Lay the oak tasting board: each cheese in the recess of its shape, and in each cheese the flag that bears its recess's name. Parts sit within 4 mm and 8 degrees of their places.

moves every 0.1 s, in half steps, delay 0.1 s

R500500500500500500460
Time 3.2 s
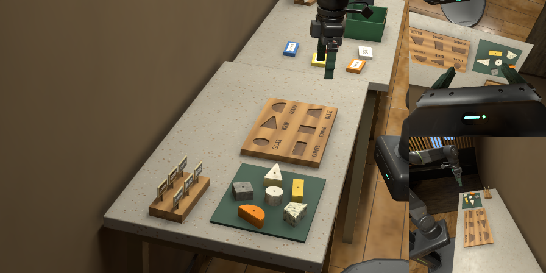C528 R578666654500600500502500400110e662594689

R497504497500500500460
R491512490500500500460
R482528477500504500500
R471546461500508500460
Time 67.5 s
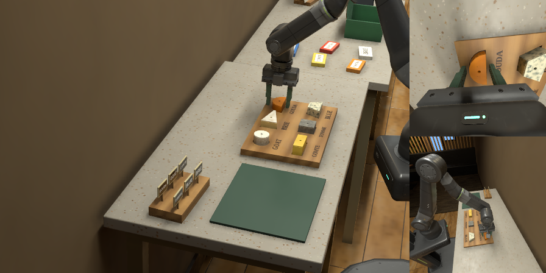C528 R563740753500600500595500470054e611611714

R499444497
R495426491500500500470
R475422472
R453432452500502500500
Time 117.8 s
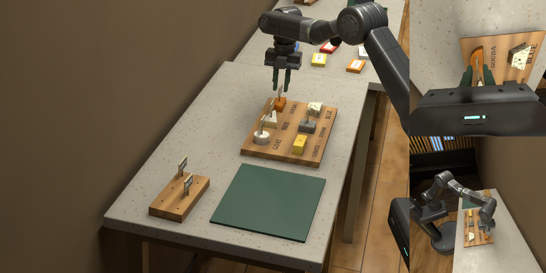C528 R564724753498600495596500471024e604641674

R474440454
R455460426
R443480410501500498500
R442490408503502499500
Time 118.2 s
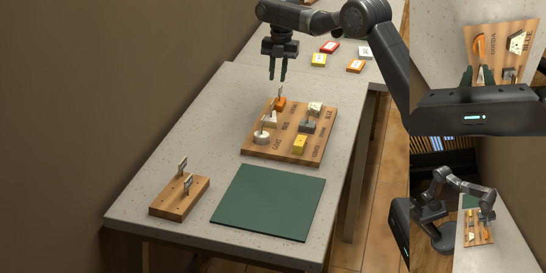C528 R556714742498600495596500471024e602632665

R442498406
R442498406502502501500
R442498406503502499500
R442498406503502499500
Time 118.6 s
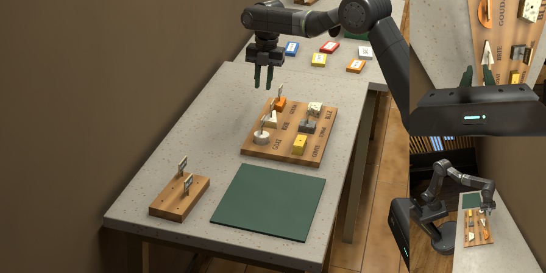C528 R544713722499600497595500469024e598626653

R442498408
R442498408502502501500
R442498408503502499500
R442498406503502499500
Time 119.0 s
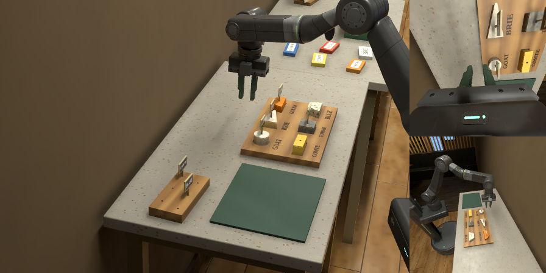C528 R531713703500600499595500468024e594623642

R442498408502502501500
R442498406502502501500
R442498406503502499500
R442500408503502499500
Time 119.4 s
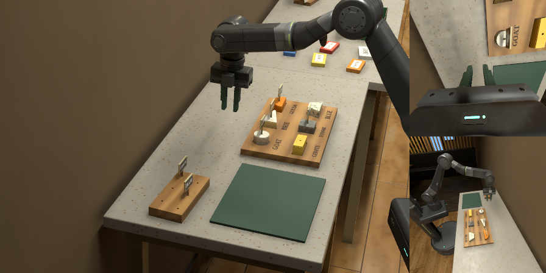C528 R518713683500600501594500466024e589623631

R444500408
R442498408502502501500
R442496406
R442500406503502499500
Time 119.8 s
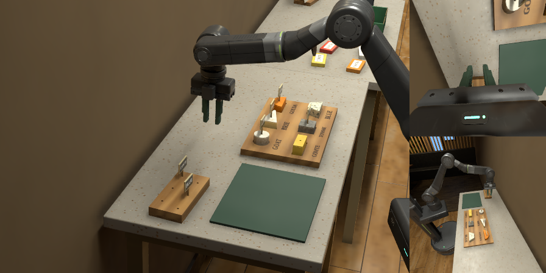C528 R505713664501600503594500465024e583626622

R444504408
R444510413500502500500
R456524429
R468536447
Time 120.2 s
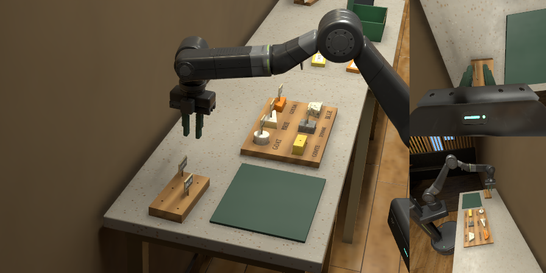C528 R492715645502600504593500464024e575632614

R484536471
R496528489
R501514498
hold
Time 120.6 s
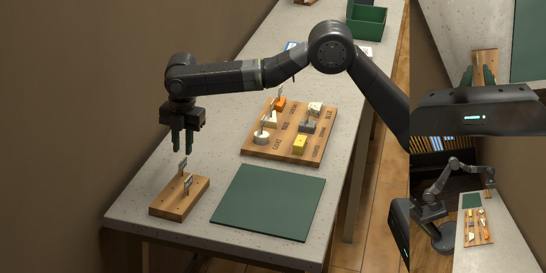C528 R489722640502600504593500464024e573635612

hold
R503498499
R503500499
R503510499
R502522501
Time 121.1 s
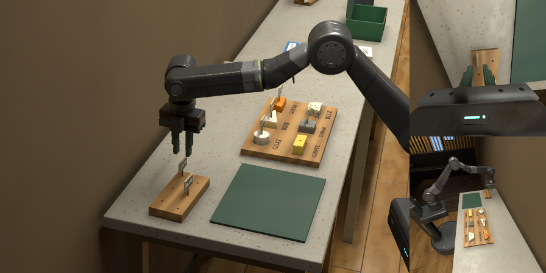C528 R489723639501600504593500464024e572635612

R502536501
R504542502
R504534502
R502520501
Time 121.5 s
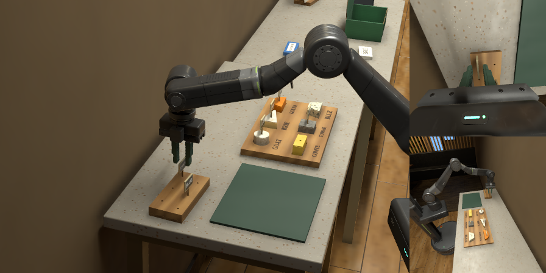C528 R489731640502600504593500464024e570638612

R502508501
R503502499
hold
R501498498500500500476
hold
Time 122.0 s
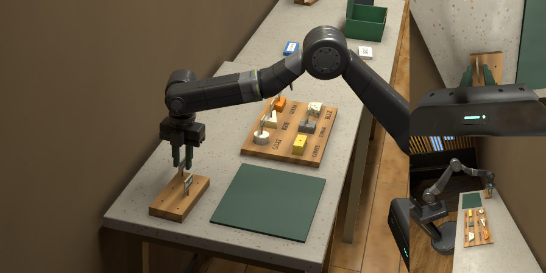C528 R489733640501600504593500464024e570638612

hold
R503498499
hold
hold
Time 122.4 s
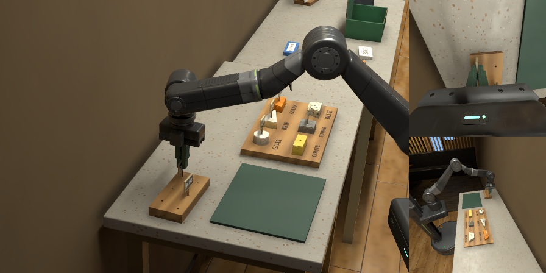C528 R489733640502600503593500464003e570639612

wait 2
R503486499
R503472499
R503448499
R504428500
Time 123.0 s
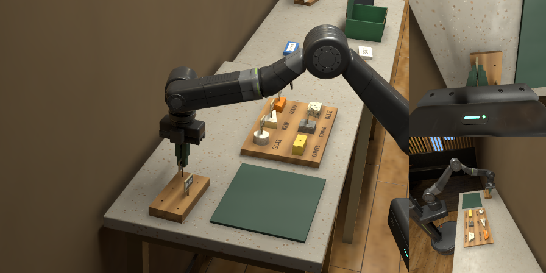C528 R489729640502600503593500464003e571636612

R515410506
R530408515
R555422528499498502500
R579448540497498501500
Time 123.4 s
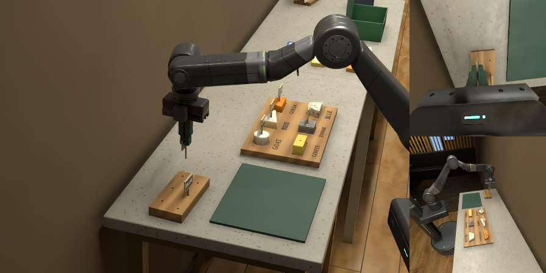C528 R493711642501600504593500464003e580627613

R591472547497498501500
R592490548498498499500
R594498549498498499500
R595498552497498501500
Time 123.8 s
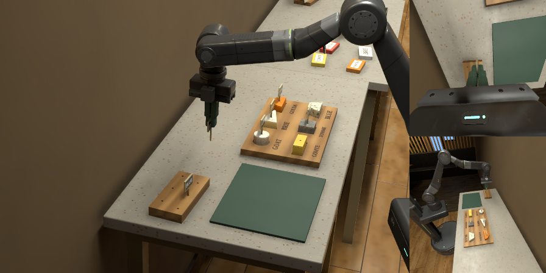C528 R512706652500600502594500466003e594615617

R597498552497496501500
R596498550497496501500
R595498547498498499500
R594498549498498499500
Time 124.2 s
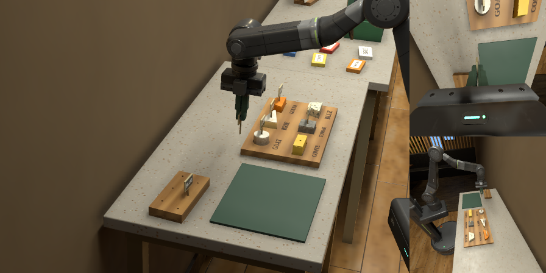C528 R532706663499600499595501468003e607608621

R596498550496498500500
R596498550
R596498550497498501500
R594504549498496499500
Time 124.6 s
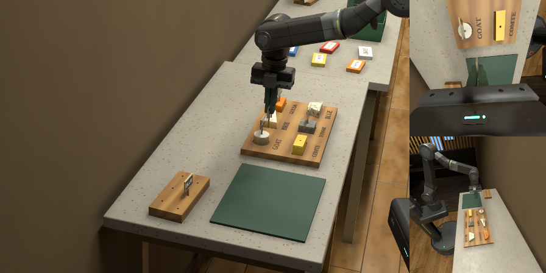C528 R552706674498600497595500469003e618603624

R589520547
R580536541500498500500
R557550529
R532556516500500500500
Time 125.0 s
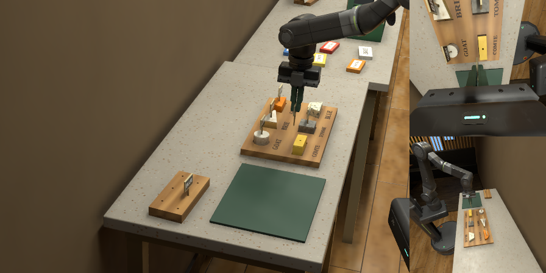C528 R570712684498600495596500471003e623603629

R513548506
R506530501
R503514499
hold
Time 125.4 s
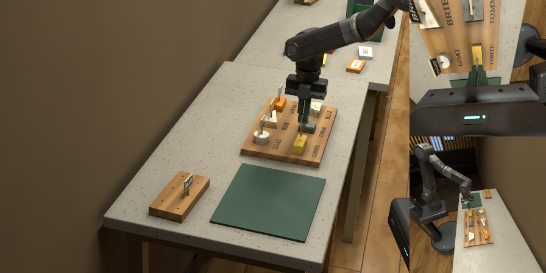C528 R573721685499600495596500471003e620605632

hold
hold
R500500496
R500504496
R501508498
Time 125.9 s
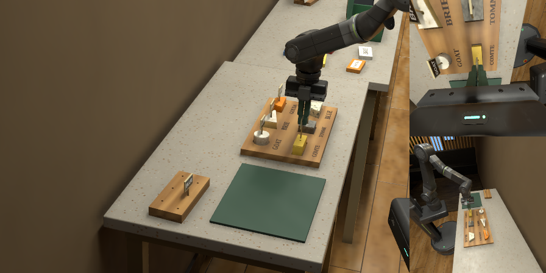C528 R573722685498600495596500471003e620605632

R501508498
R501508498
R502510496
R501510498
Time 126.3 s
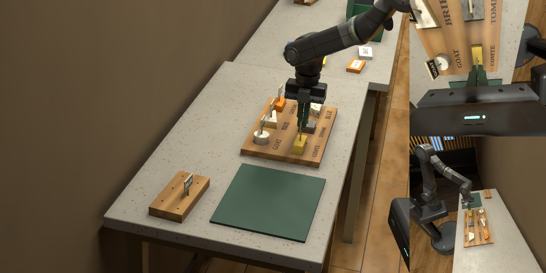C528 R573724685499600495596500471003e618605632

R501510498
R501508498
R503508499
R501508498
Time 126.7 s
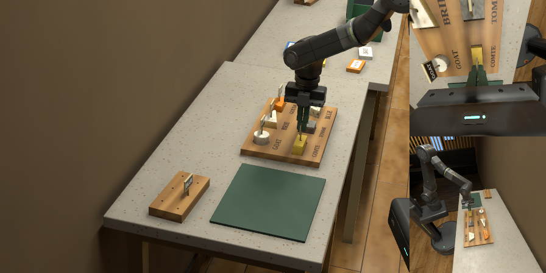C528 R573726685498600495596500471003e617606633

R501508498
R501506498
hold
R501498498
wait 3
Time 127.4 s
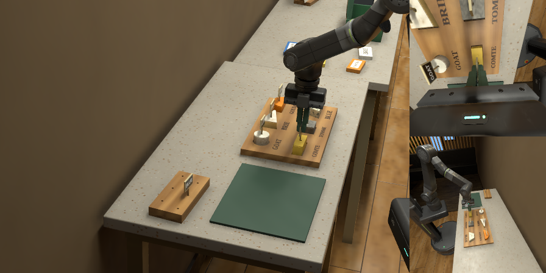C528 R573727685498600495596500471003e617607634

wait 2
R503500499
R503502499
R503504497
hold
R501498498
hold
